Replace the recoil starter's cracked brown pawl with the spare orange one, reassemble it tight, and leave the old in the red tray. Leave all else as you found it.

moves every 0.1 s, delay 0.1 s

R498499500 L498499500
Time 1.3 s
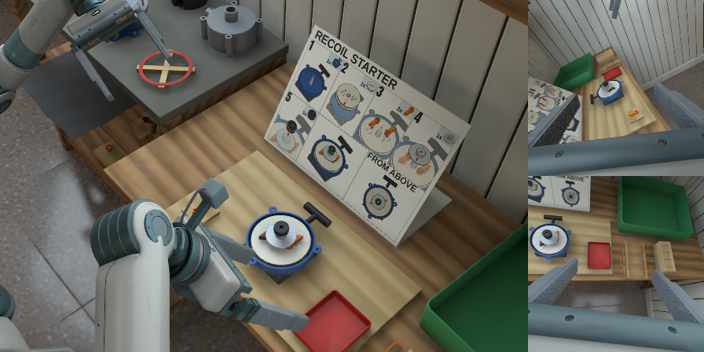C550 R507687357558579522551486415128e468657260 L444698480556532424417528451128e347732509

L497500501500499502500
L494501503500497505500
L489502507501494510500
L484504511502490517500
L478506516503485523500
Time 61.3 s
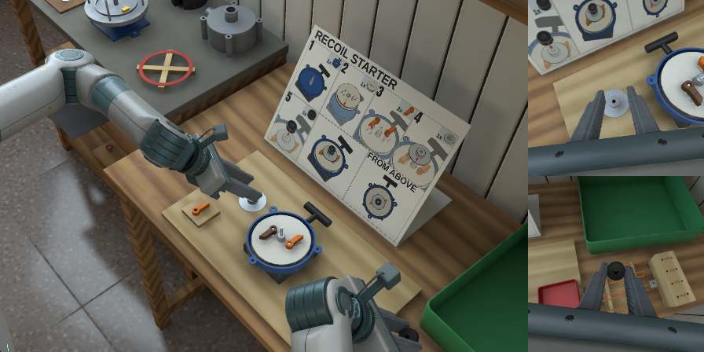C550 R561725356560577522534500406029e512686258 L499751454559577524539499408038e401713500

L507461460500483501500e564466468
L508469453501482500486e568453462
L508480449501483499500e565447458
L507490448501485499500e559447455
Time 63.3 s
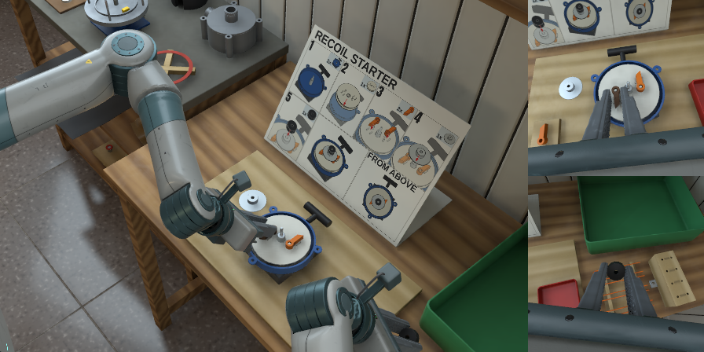C550 R561725356560577522534500406029e512686258 L506747425548576543566500425017e441682473

R499498500 L501510502
L500506501
hold
hold
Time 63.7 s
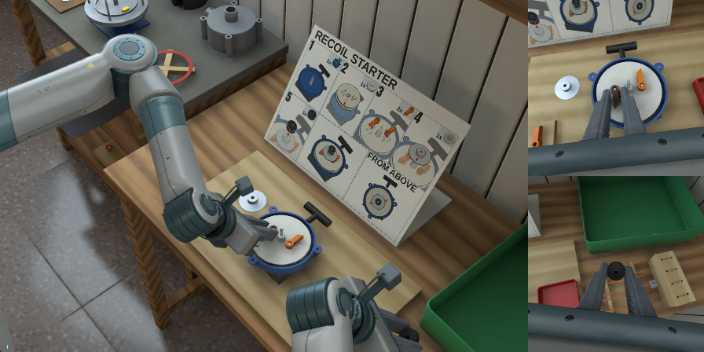C550 R562725356560577522534500406029e512686258 L507750425549576542566500425017e440685474

hold
L499499501500500500483
hold
hold
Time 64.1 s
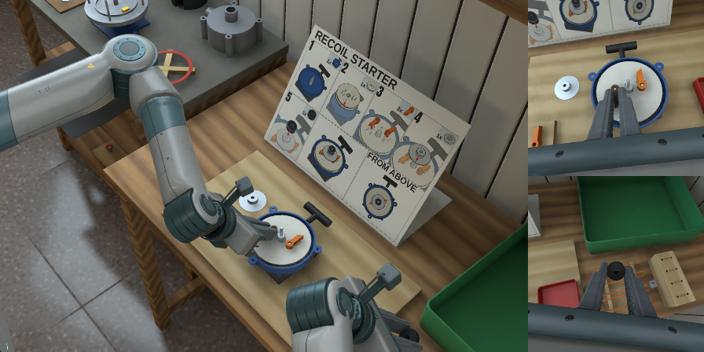C550 R562725356560577522534500406029e512686258 L507750426549576542566500425009e440685474

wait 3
L498498500
L498496500
L499491500
L499485500
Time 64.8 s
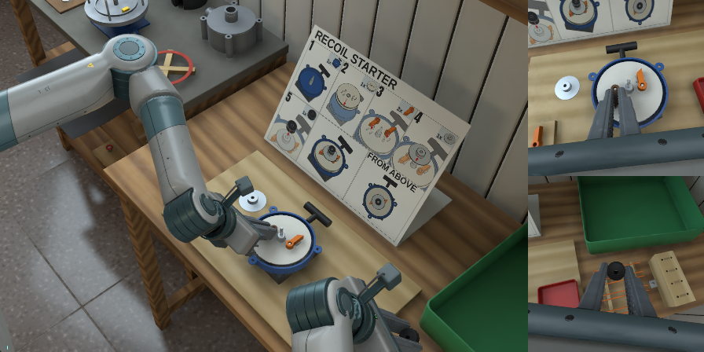C550 R562725356560577522534500406029e512686258 L507750426549576542566500425009e440685474

L499478499
L500472497500501500500
L505471490499504501500
L511474481499509502500
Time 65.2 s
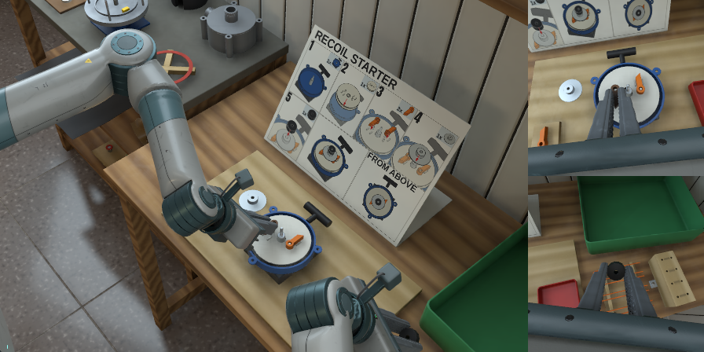C550 R562725356560577522534500406029e512686258 L507744425549577542566500424009e440681474

L520483468498515503500
L527491457498520503500e513491481
L532500447498524503500
L535505442498527502500
